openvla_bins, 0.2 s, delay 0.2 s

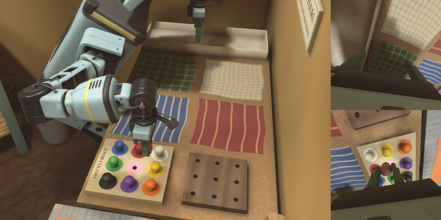R -55 114 1079, 1 73 68, -18 67 -72, 31. L 134 -329 1495, 1 74 67, -3 67 -74, 110. Base. Camera 1730, -1 -74 -67

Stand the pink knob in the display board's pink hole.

120 138 138 128 128 128 60 128 128 128 128 128 128 255 128 128 128
